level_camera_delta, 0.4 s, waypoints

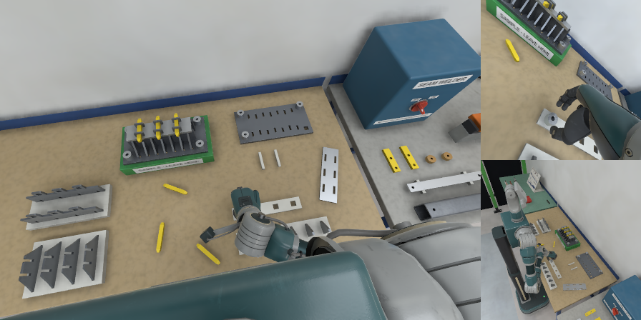R -2 682 164, 1 100 -1, -18 1 98, 41, tips 15 19 124, 23 75 126, 6 75 125, -10 40 66, -21 39 60. Base. Head -10 64. Camera 742, 0 90 44, 100 0 0

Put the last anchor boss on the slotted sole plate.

R501531500500500500498t500501500i500498500m500499500r500500500l500500500 E500499
